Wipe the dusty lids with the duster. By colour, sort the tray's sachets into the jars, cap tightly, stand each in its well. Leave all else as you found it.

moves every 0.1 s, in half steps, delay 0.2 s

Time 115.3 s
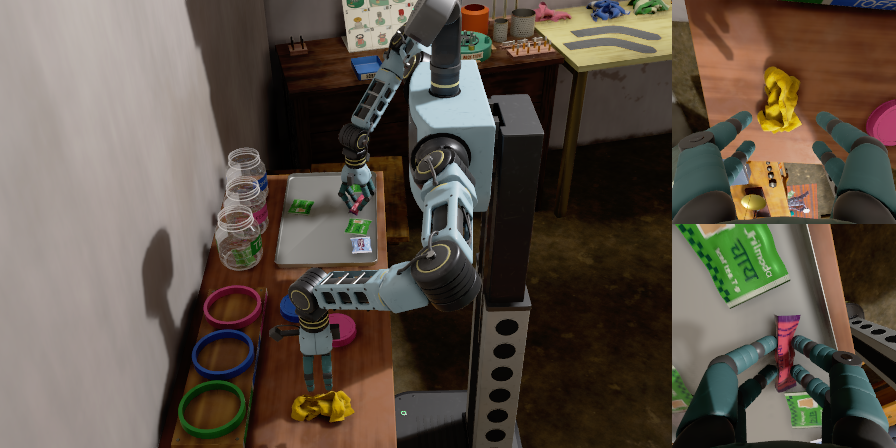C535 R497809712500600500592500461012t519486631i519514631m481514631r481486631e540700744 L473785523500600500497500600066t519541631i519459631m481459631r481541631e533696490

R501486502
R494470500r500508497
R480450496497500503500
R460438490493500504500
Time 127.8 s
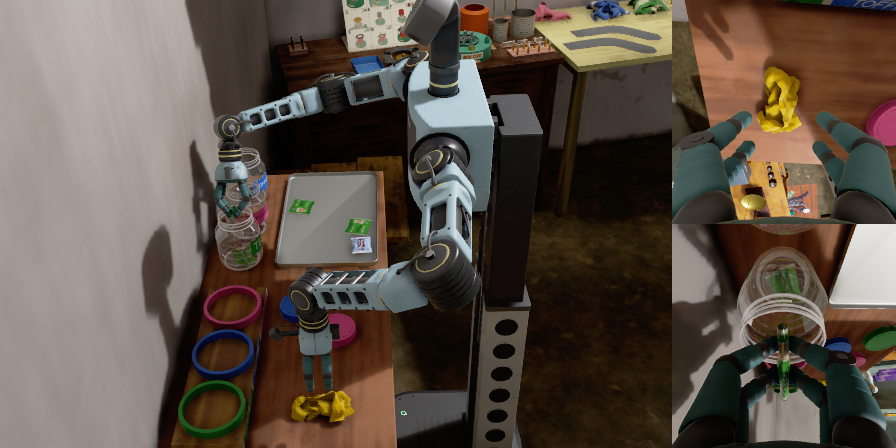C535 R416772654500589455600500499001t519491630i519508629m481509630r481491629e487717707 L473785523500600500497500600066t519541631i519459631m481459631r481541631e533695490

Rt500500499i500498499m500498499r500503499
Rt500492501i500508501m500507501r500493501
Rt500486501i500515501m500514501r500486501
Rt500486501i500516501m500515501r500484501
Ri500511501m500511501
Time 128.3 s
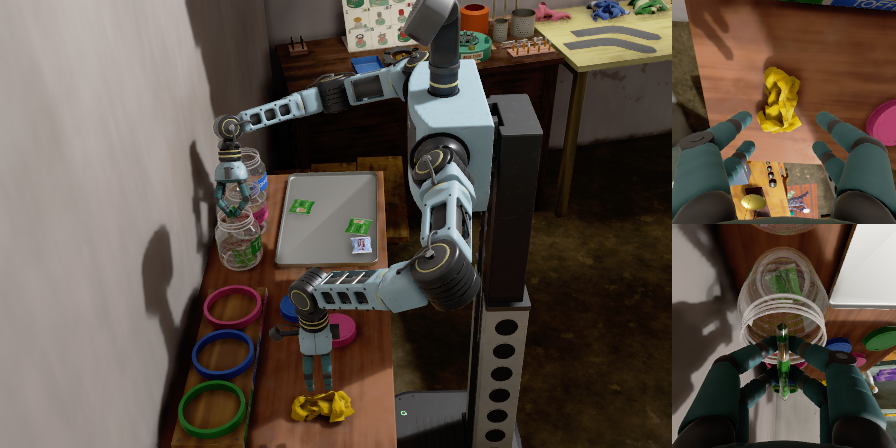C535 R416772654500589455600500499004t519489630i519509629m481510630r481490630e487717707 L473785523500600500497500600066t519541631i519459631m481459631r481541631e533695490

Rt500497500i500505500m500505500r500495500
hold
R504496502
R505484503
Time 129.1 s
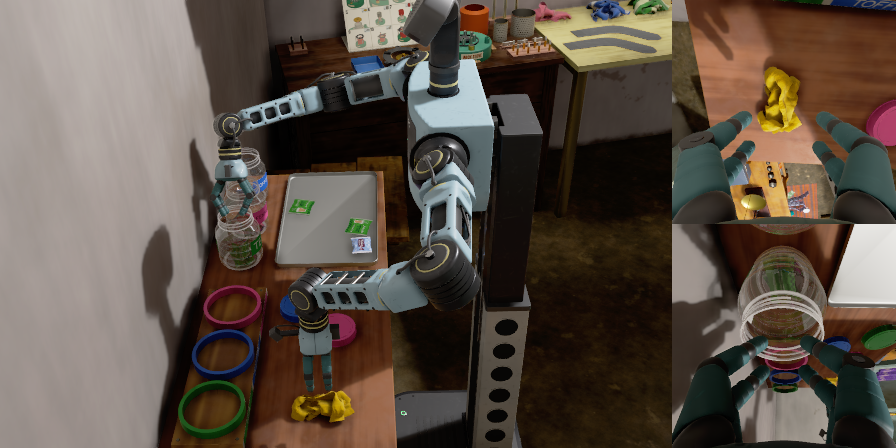C535 R416770654499589455600500499033t519476631i519525631m481524631r481476631e488716708 L473785523500600500497500600066t519541631i519459631m481459631r481541631e533695490

R567482593517508498500
R577496605521510497500
R580502608523510496500
R578514607523510496500
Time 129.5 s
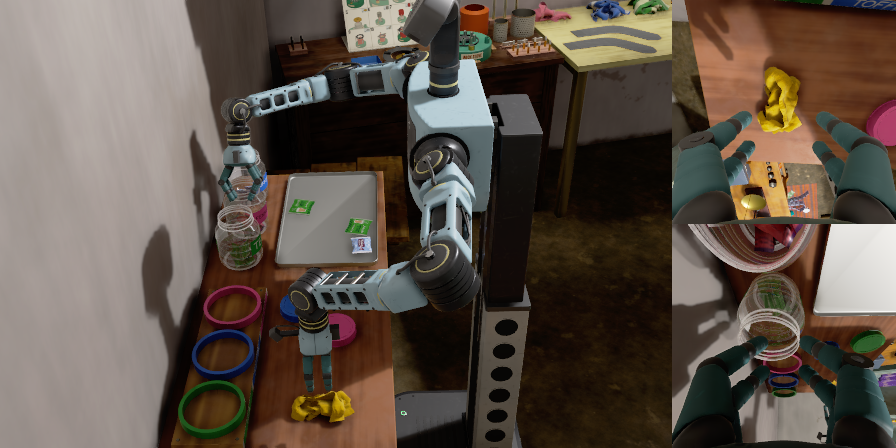C535 R423765665498592462600500495032t519476631i519524630m481524631r481476631e494713718 L473785523500600500497500600066t519541631i519459631m481459631r481541631e533695490

R574526602523510496500
R569548596523512496500
R565564592523512496500
R563578586522510495500
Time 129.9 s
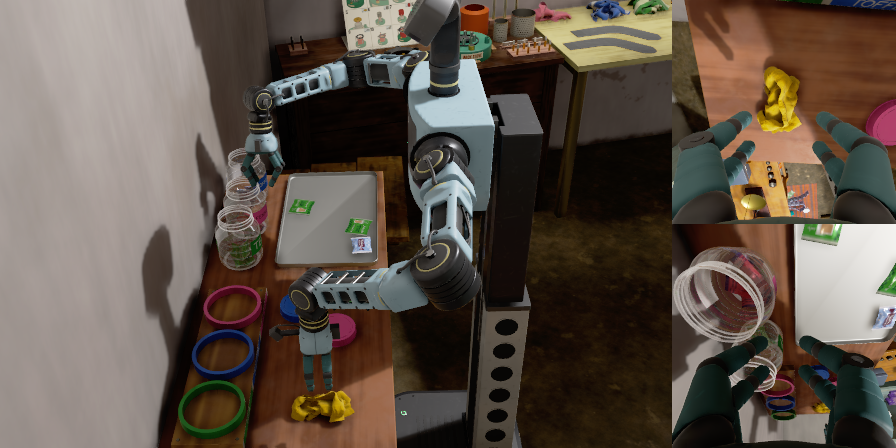C535 R436767683497597474599500489032t519476631i519524630m481524631r481476631e506710731 L473785523500600500496500600066t519541631i519459631m481459631r481541631e533695490

R562584584522510495500
R560582580522510495500
R558578577522510495500
R548562562519508497500
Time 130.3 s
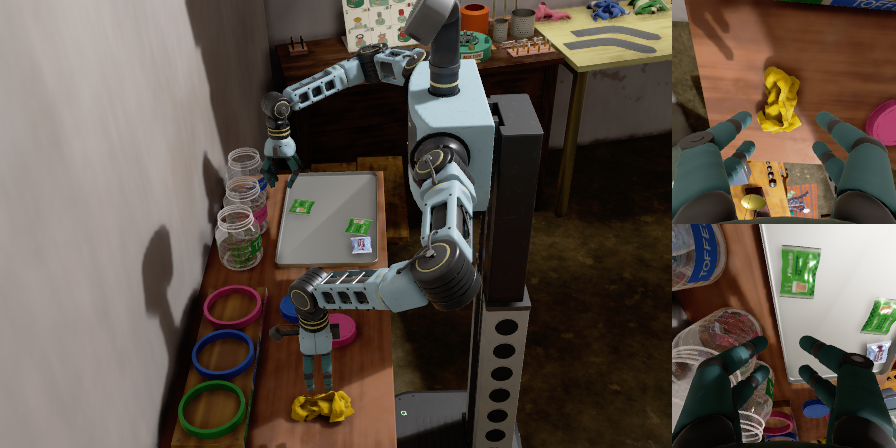C535 R446779699498599487598500482032t519476631i519524630m481524631r481476631e516709736 L473785523500600500496500600066t519541631i519459631m481459631r481541631e533695490

R535546544514506498500
R519524526
hold
hold
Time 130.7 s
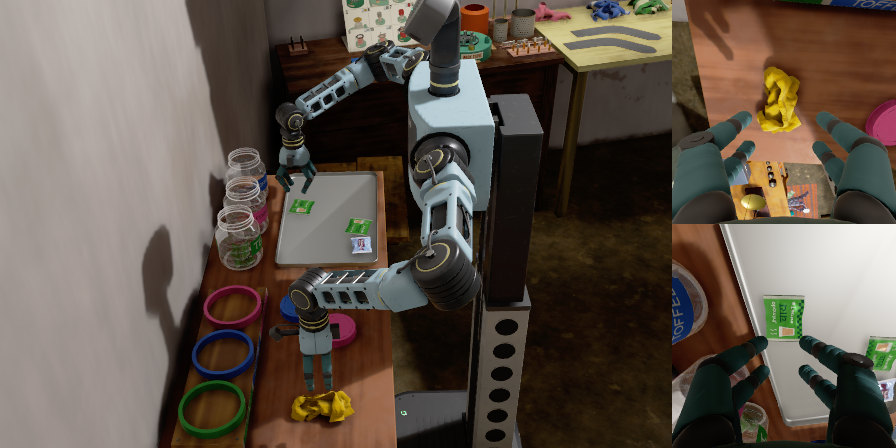C535 R455791711500600499597500477032t519476631i519524630m481524631r481476631e522710739 L473785523500600499497501600066t519541631i519459631m481459631r481541631e533695490

R503500500
hold
hold
R501528507500502500500t500492500i500509500m500508500r500492500
R502556514500504500500
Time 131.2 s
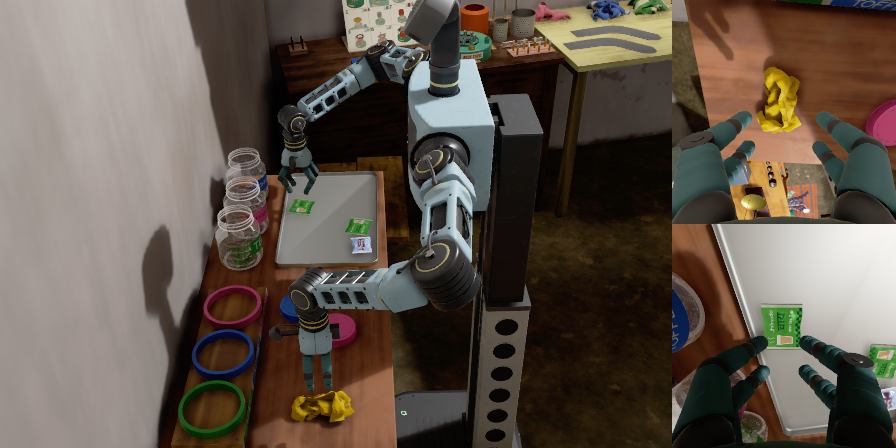C535 R455792712500600500597500476032t519476631i519524630m481524631r481476631e522710739 L473785523500600499497501600066t519541631i519459631m481459631r481541631e533695490

R503574516
R502574514
R501562507500502500500e483520486
R503548503
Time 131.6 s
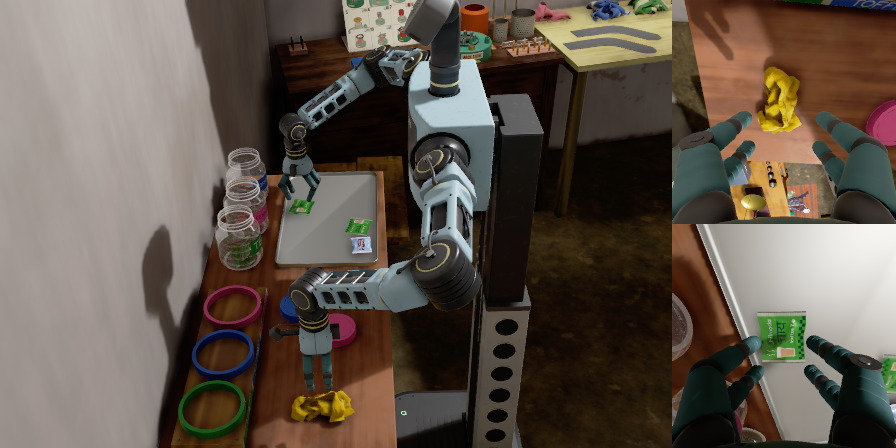C535 R455801714500600500597500475047t519468631i519531630m481531631r481469631e520712737 L473785523500600499497501600066t519541631i519459631m481459631r481541631e533695490

R503528500
hold
hold
Ri500500501
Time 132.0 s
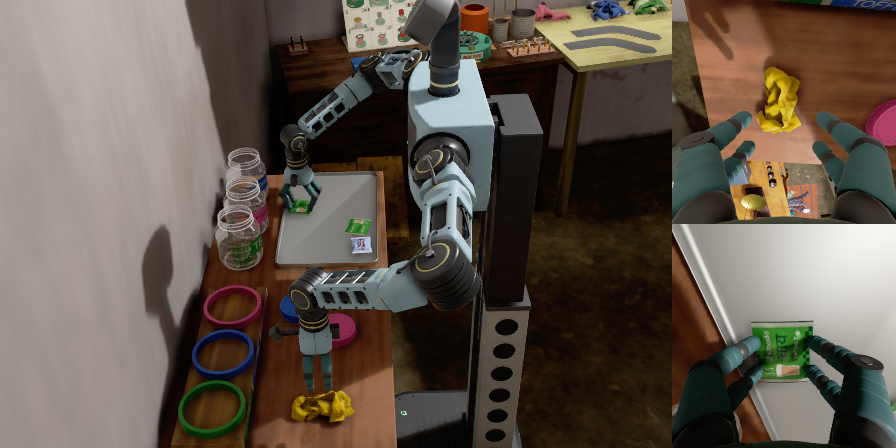C535 R455809715501600500597499474048t519468631i519532630m481532631r481468631e518716735 L473785523500600499497501600066t519541631i519459631m481459631r481541631e533695490

Rm500500501r500500501
Rt500500501
Rt500512500i500488500m500488500r500511500
Rr500512500
Rt500512500i500488500m500488500r500512500
Rt500512500i500487500m500487500r500512500
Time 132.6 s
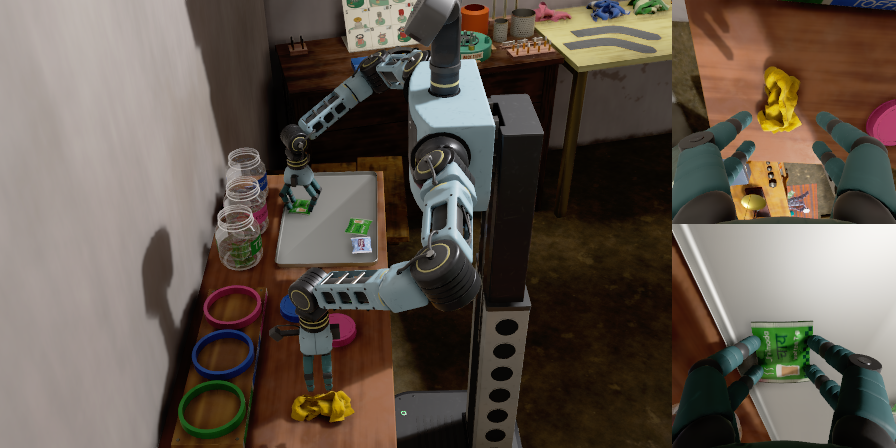C535 R455809714500600500597500474046t519469631i519531631m481531631r481469631e518716735 L473785523500600500497500600066t519541631i519459631m481459631r481541631e533695490

Rt500512500i500488500m500488500r500512500
Rt500501499i500496499m500496499r500505499
Rt500505498i500492497m500492497r500508497
R501504502t500508497i500487495m500488495r500512495
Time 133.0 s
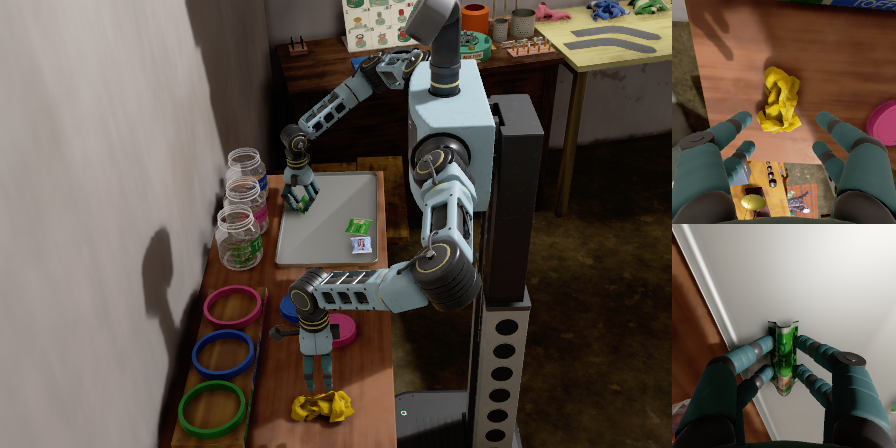C535 R455809714500600500597500474016t519485631i519517632m481517631r481482631e518716735 L473785523500600500497500600066t519541631i519459631m481459631r481541631e533695490

R501498502m500487496r500512496
R503486500m500491497
R500468497498500501500
R495446488497500503500r500507498
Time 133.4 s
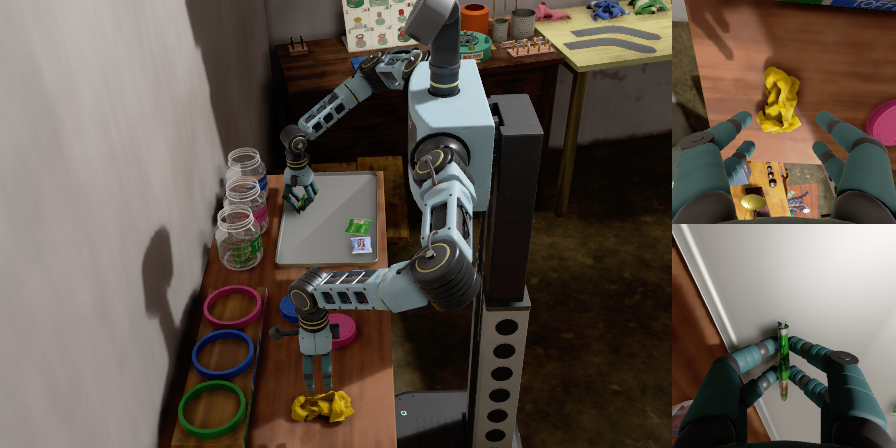C535 R455809715501600500597499474002t519491629i519509629m481509629r481490629e518715735 L473785523500600499497501600066t519541631i519459631m481459631r481541631e533695490

R485428473494500502500
R472416458490500503500
R463410445484500503500
R458408436483500504500t500504498
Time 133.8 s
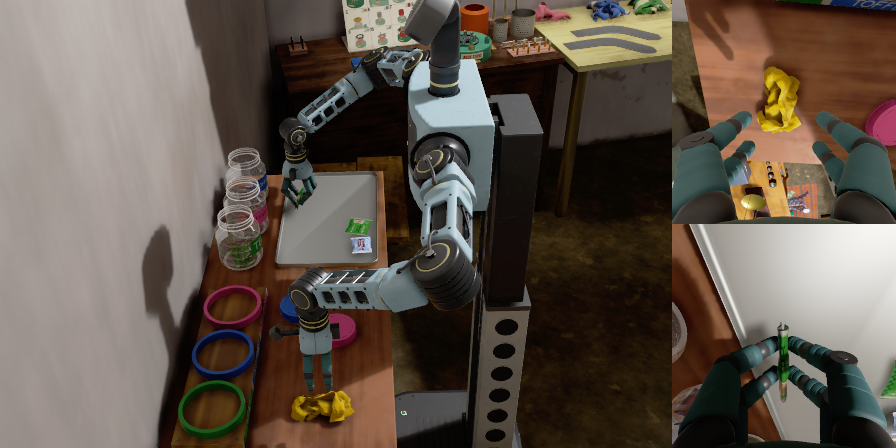C535 R454802713499600498597500474002t519491630i519509629m481509629r481490629e519713737 L473785523500600499497501600066t519541631i519459631m481459631r481541631e533695490

R456406430480500504500
R454406428480500504500
R454406428480500504500
R454408428481500506500
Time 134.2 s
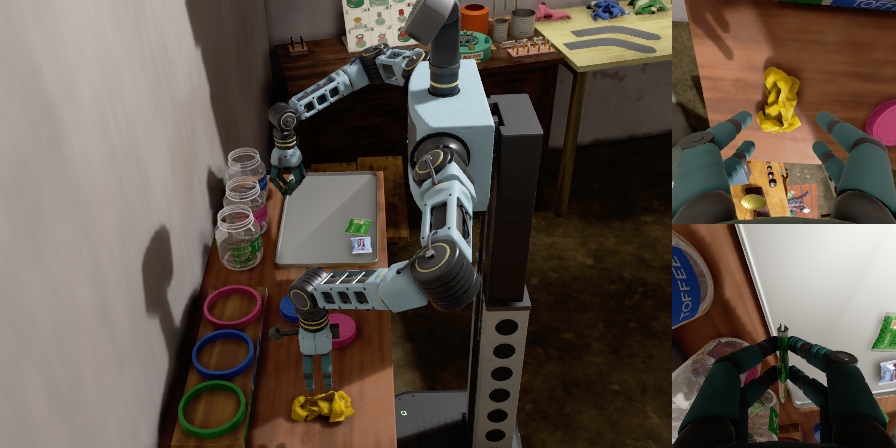C535 R447786702497599489597500474002t519491629i519509629m481509629r481490629e517710737 L473785523500600499497501600066t519541631i519459631m481459631r481541631e533695490

R451418424481500506500
R447436419481498506500
R442456410480500504500
R436474404480500507500
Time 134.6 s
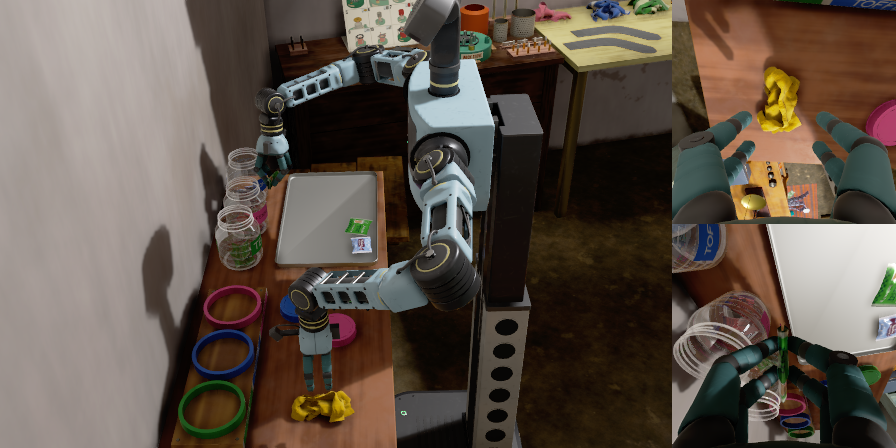C535 R438770689494597478597500474002t519491629i519509629m481509629r481490629e511709734 L473785523500600499497501600066t519541631i519459631m481459631r481541631e533695490

R434488398480500507500
R433494397480500507500
R437500401481500506500
R444508413484500506500
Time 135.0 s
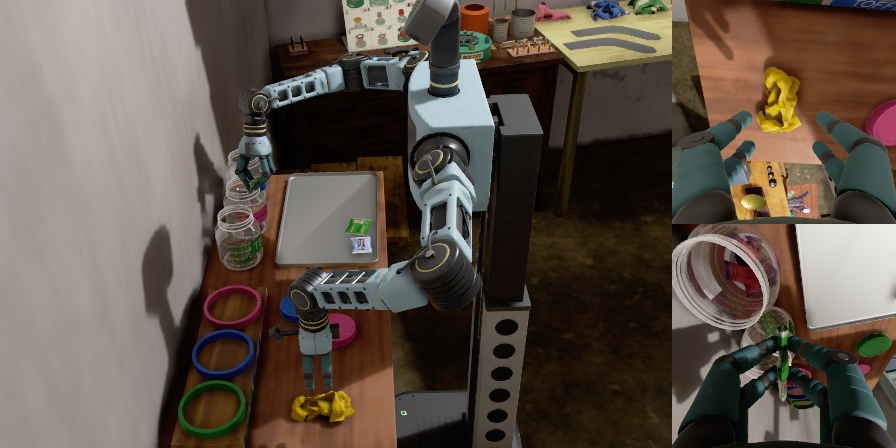C535 R427765673492594467597499474002t519491629i519509629m481509629r481490629e501712726 L473785523500600499497501600066t519541631i519459631m481459631r481541631e533695490

R460520434488500505500
R475534458
R489540481495502504500
R496536495
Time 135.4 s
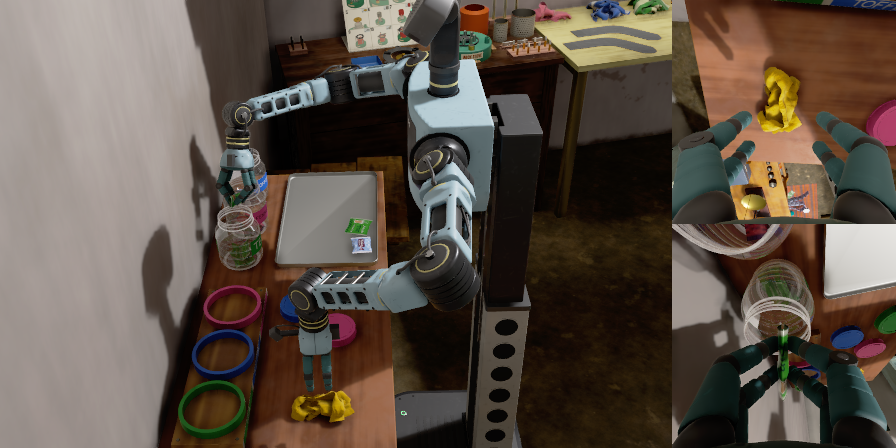C535 R416766656490590457597499475002t519491629i519509629m481509629r481490629e491716713 L473785523500600500497500600066t519541631i519459631m481459631r481541631e533695490

R501524502
R503512503
hold
hold
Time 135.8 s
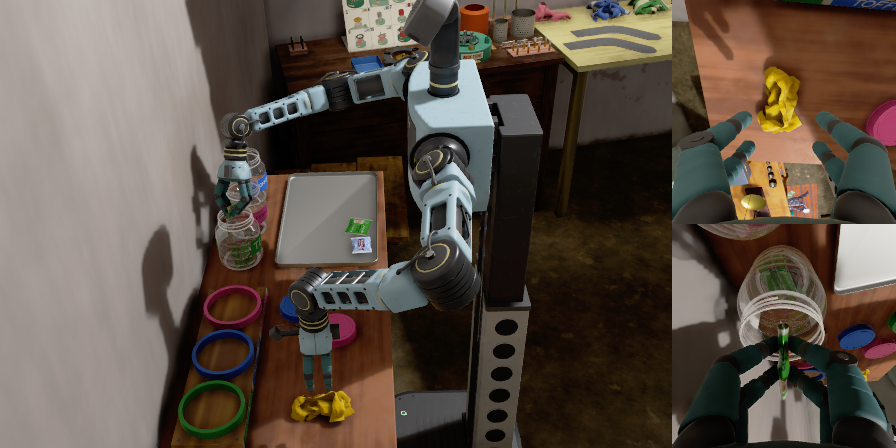C535 R415772654489589456597500474002t519491629i519509629m481509629r481490629e491718712 L473785523500600500497500600066t519541631i519459631m481459631r481541631e533695490

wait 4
R503498503
hold
hold
hold
Rt500503499i500495498m500495498r500505498
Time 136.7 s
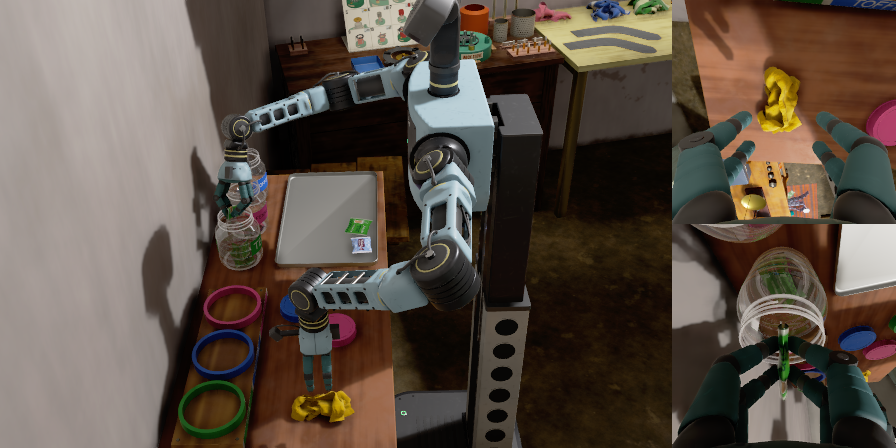C535 R415772654488589456597500474002t519491629i519509629m481509629r481490629e491718712 L473785523500600500497500600066t519541631i519459631m481459631r481541631e533695490

Rt500496501i500503500m500503500r500498500
Rt500488502i500512502m500512502r500489502
Rt500486502i500515502m500515502r500486502
Rt500487501i500514502m500514502r500486501
Rt500494500i500507501m500508501r500492500
Rt500498500m500503500r500497500
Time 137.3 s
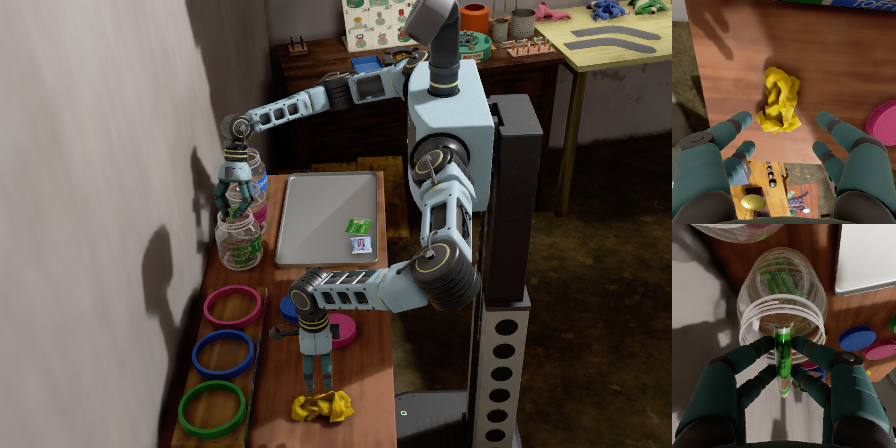C535 R415772654488589456597500474020t519481631i519517630m481517631r481483631e491718712 L473785523500600500497500600066t519541631i519459631m481459631r481541631e533695490

hold
R504492502t500501500m500499500r500501500
R505478503
R516468507503500500500
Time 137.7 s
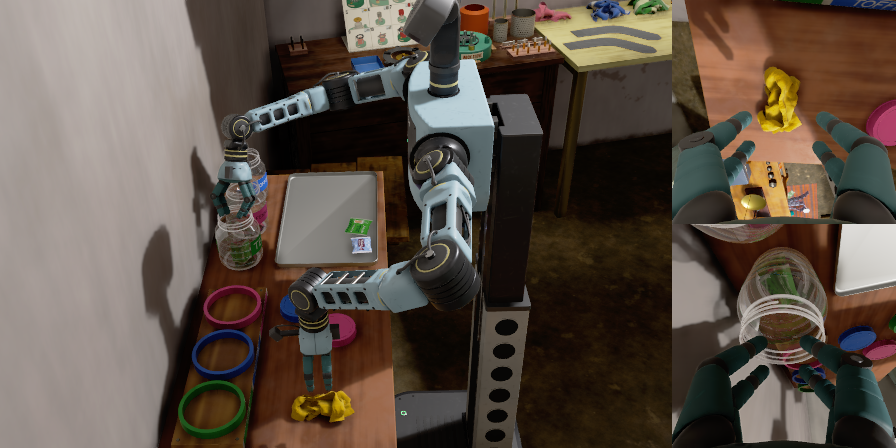C535 R415772654488589456597500474033t519475631i519524631m481525631r481475631e491718712 L473785523500600500497500600066t519541631i519459631m481459631r481541631e533695490

R537466513506500498500
R564480522510500497500
R591504533515502495500e545486559
R609526541516502494500
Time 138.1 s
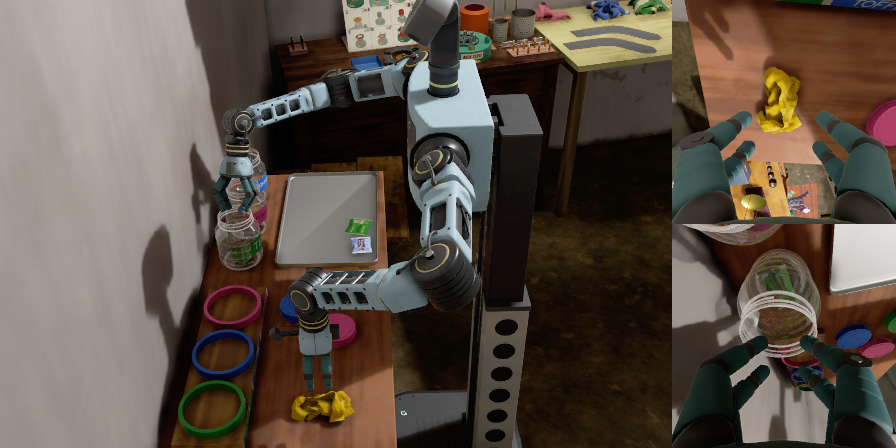C535 R418768655488590457597500474032t519476631i519524631m481524631r481476631e492716715 L473785523500600500497500600066t519541631i519459631m481459631r481541631e533695490

R619536543518502493500
R623540545519502492500
R621540543519502492500
R623542542519502492500
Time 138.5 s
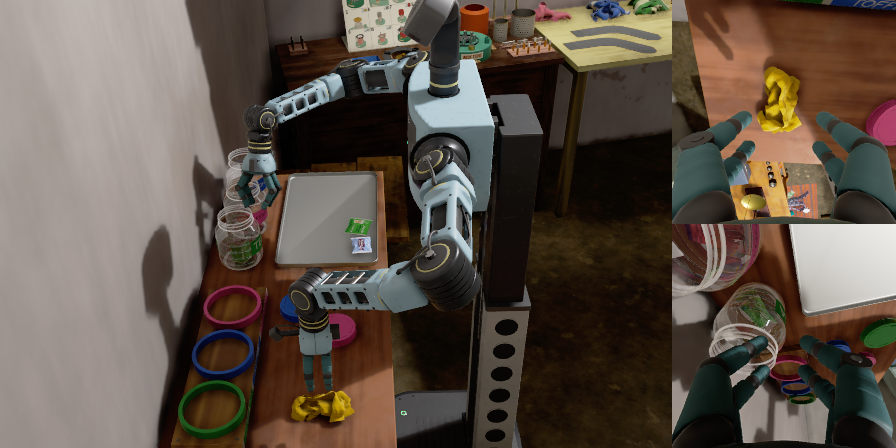C535 R434771661490593466596501473032t519476631i519524631m481524631r481476631e502714726 L473785523500600500496500600066t519541631i519459631m481459631r481541631e533695490

R623542542519500492500
R624542544519502492500
R623542545519502492500
R623542545519502492500
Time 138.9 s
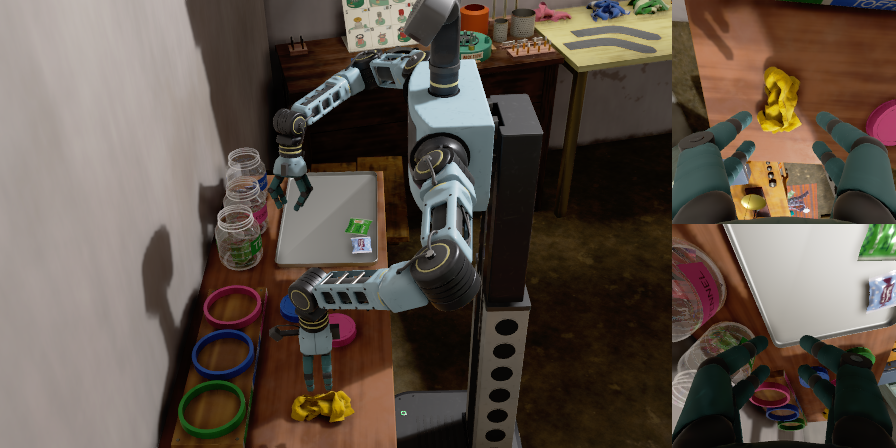C535 R455778669493597477596500471032t519476631i519524631m481524631r481476631e513712734 L473785523500600500496500600066t519541631i519459631m481459631r481541631e533695490

R623542545520502493500
R620540542519502494500
R618538539519502494500
R602532533516500494500
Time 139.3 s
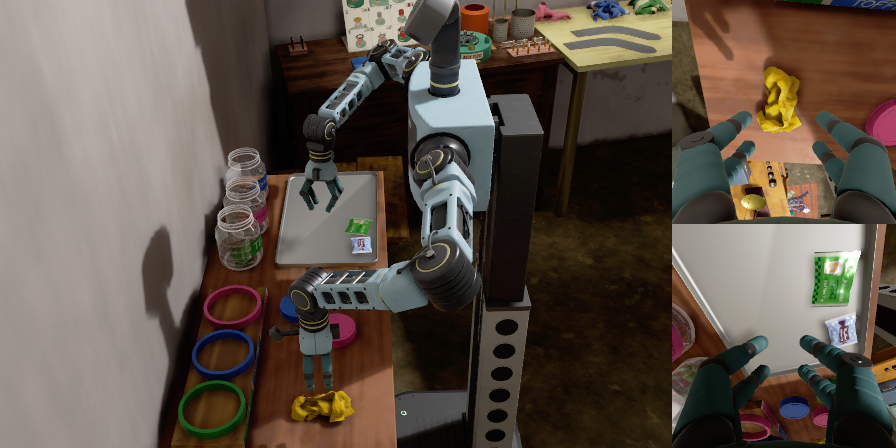C535 R475785677496599488595500470032t519476631i519524631m481524631r481476631e524709740 L473785523500600500496500600066t519541631i519459631m481459631r481541631e533695490

R579526527513500494500
R550516518
R526508509
hold
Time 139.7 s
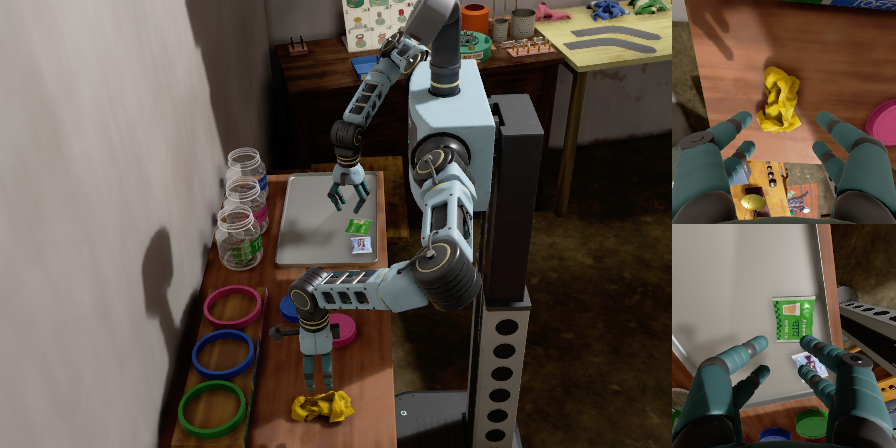C535 R493791683499600498595501469032t519476631i519524631m481524631r481476631e533705742 L473785523500600500496500600066t519541631i519459631m481459631r481541631e533695490

hold
hold
hold
R507530505t500496500i500504500m500504500r500496500
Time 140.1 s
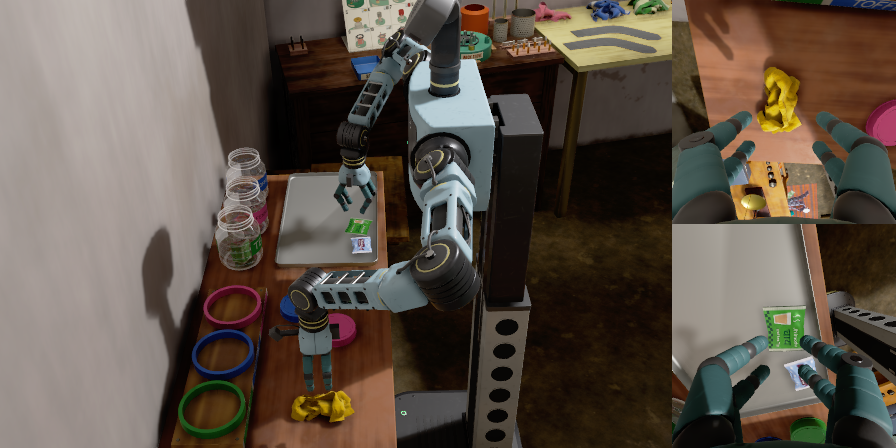C535 R496792684500600500595500469032t519476631i519524631m481524631r481476631e534705743 L473785523500600500497500600066t519541631i519459631m481459631r481541631e533695490

R509558508500498500500
R509574508500496500500
R508572506
R505562503
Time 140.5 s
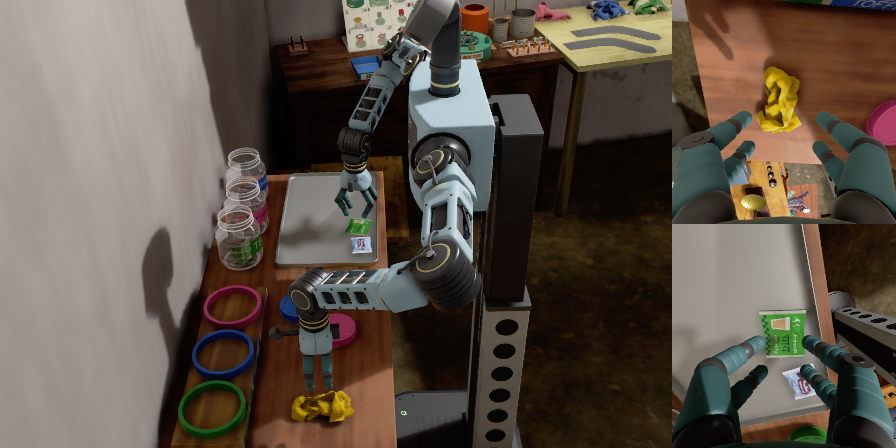C535 R497798685500600500595500470038t519473631i519527631m481527631r481473631e533706742 L473785523500600500497500600066t519541631i519459631m481459631r481541631e533695490

R504548502
R503528500
hold
hold
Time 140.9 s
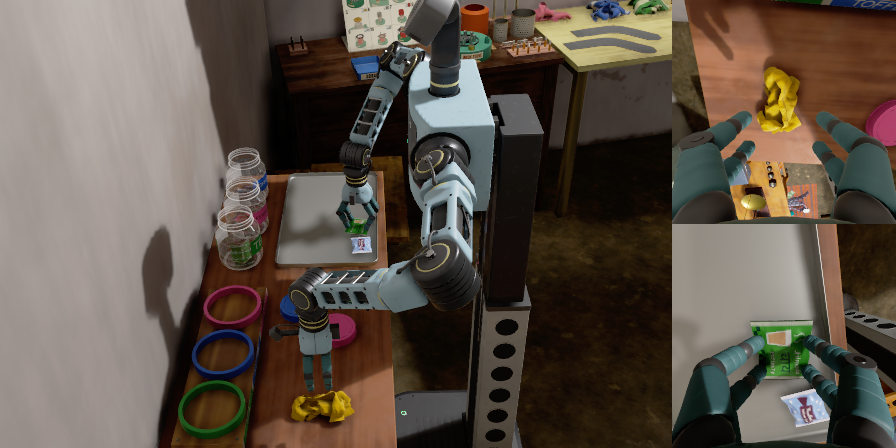C535 R497809686500600500596500471040t519472631i519528631m481528631r481472631e531712740 L473785523500600500497500600066t519541631i519459631m481459631r481541631e533695490

R503504500
Rm500501500
hold
Rt500512500i500488500m500488500r500512500
hold
Rt500512500i500487500m500488500r500512500
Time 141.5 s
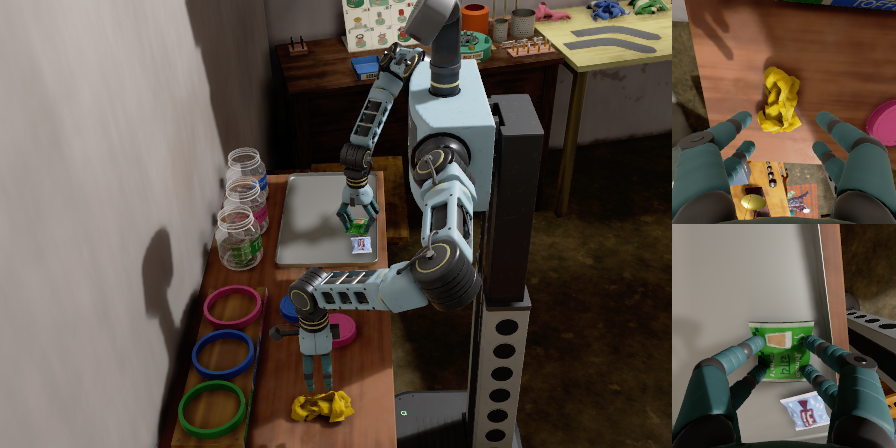C535 R497809686500600500596500471040t519472631i519528631m481528631r481472631e531713740 L473785523500600500497500600066t519541631i519459631m481459631r481541631e533695490

Rt500508500i500488500m500488500r500512500
Rt500506500i500494500m500494500r500505500
Rt500506500i500494500m500494500r500506500
Rt500503499i500495498m500495498r500504499
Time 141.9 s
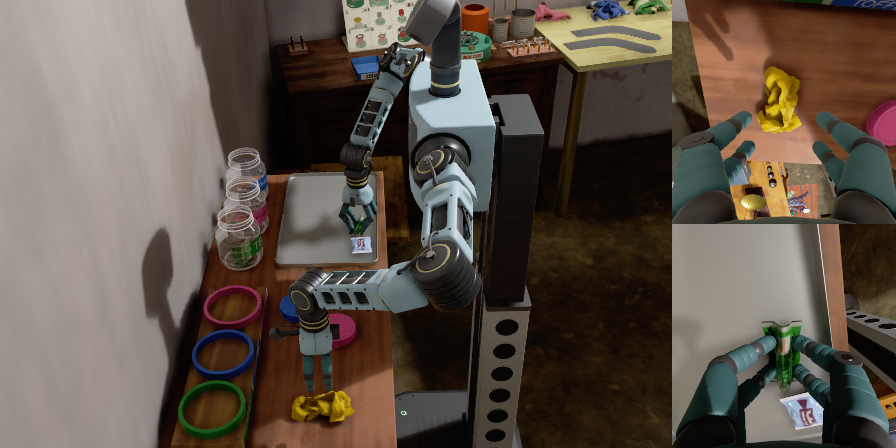C535 R497809685500600500596500471014t519485631i519515632m481515632r481484631e531713740 L473785523500600500497500600066t519541631i519459631m481459631r481541631e533695490

Rt500506497i500489496m500490496r500510496
Rt500509496i500485494m500486494r500514494
Rt500508497r500512495
R503496503
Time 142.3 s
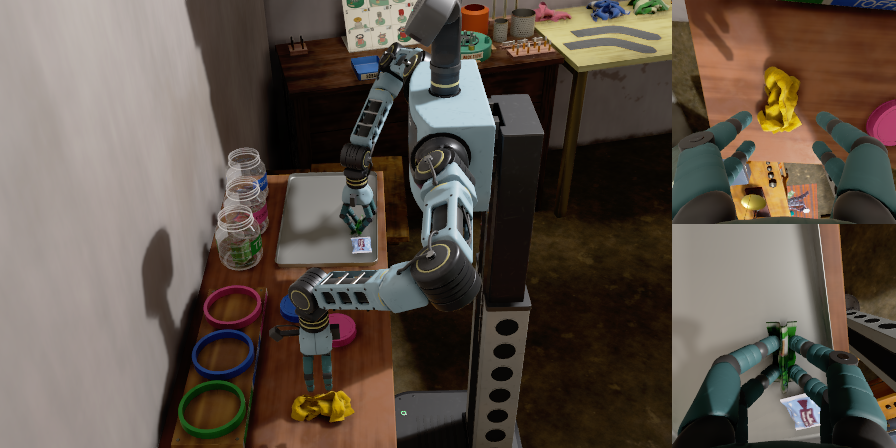C535 R497809686500600500596500471005t519489630i519511631m481511630r481488630e531713740 L473785523500600500497500600066t519541631i519459631m481459631r481541631e533695490

R504486502m500490496
R494468500i500491496
R481450493497500500500
R457438484493498501500
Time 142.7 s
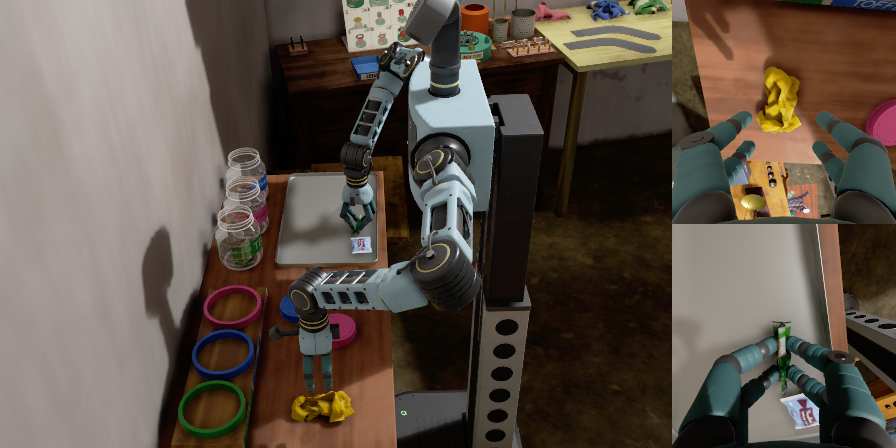C535 R497808686500600500596500471002t519490630i519508630m481509630r481490630e532712741 L473785523500600500497500600066t519541631i519459631m481459631r481541631e533695490

R430434473488500505500e476486500
R408434466484500506500
R394436462482500507500
R390436460481500506500
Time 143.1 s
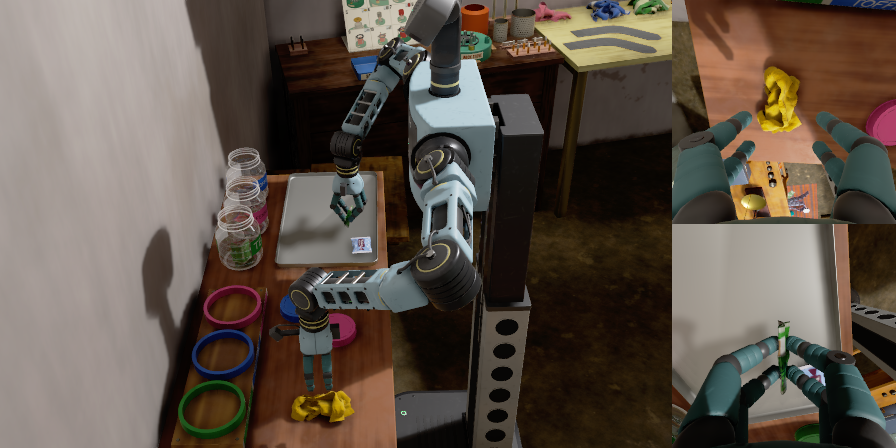C535 R489798682499600495596500471002t519490630i519508630m481509630r481489630e530709741 L473785523500600499497501600066t519541631i519459631m481459631r481541631e533695490

R388438459481500506500
R388438459481500506500
R388438459481500506500
R388436459482500507500
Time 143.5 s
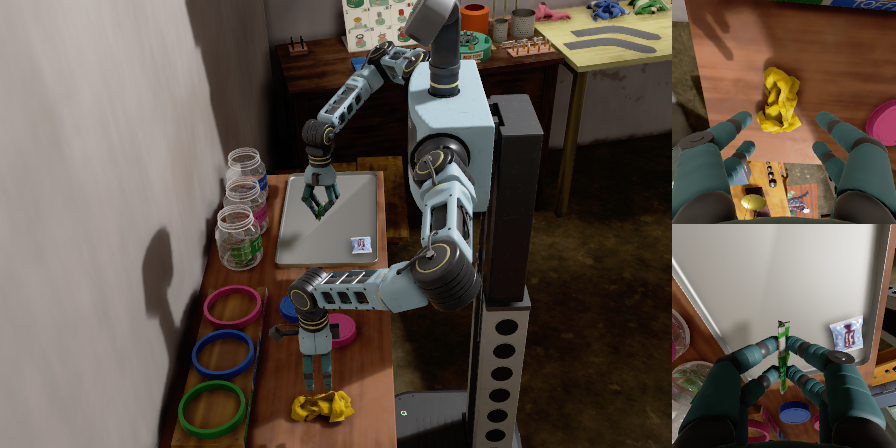C535 R470787675496599485596499471002t519490630i519508630m481509630r481489630e522711739 L473785523500600499497501600066t519541631i519459631m481459631r481541631e533696490

R390436457481500508500
R388436459481500508500
R390438460481500508500
R388442459482500507500
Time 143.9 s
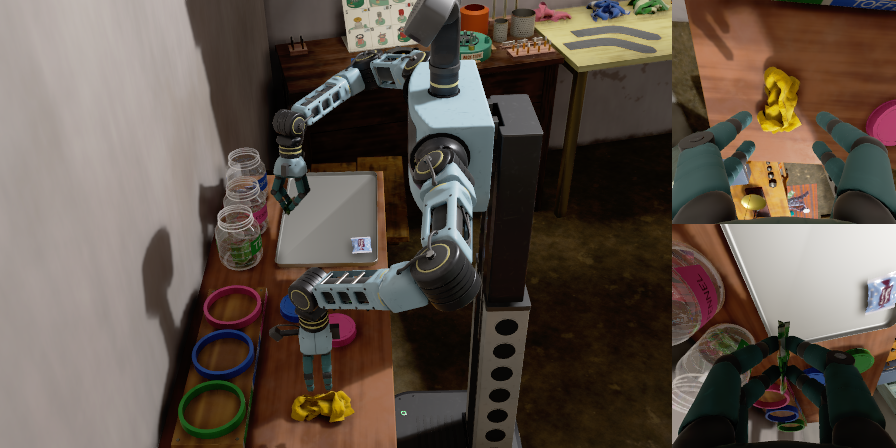C535 R450776668493596474596499471002t519490630i519508630m481509630r481489630e512713733 L473785523500600499497501600066t519541631i519459631m481459631r481541631e533696490

R388450459482500507500e431498444
R391464459482500507500
R397484462482502507500
R417506471487502506500
